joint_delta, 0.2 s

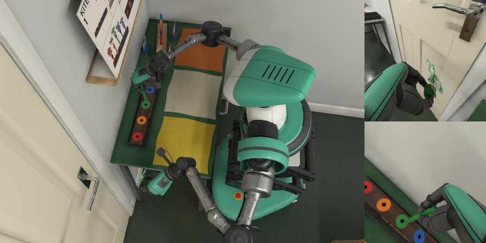R joints 91 39 -62 103 55 -88 48, 599 -100 929, -1 -1 -100, 99 14 -1, 2, tips 14 37 124, 23 51 125, 6 55 125, -10 43 56, -22 42 51. L joints 93 84 -83 139 34 -85 141, 516 305 883, 58 -22 -78, -37 -93 -1, 10, tips 15 -30 124, 16 -66 125, 6 -45 62, -10 -43 56, -22 -42 51. Torso joints 146. Base. Camera 278 706 2293, 8 -44 -89, -99 -14 -2

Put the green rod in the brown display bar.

R482502493506484517507498t500512496i499496499m500491495r500499500l501500501 L500501500500500501500490t501488496i502514496m500500500r500500500l500500500 B500500500
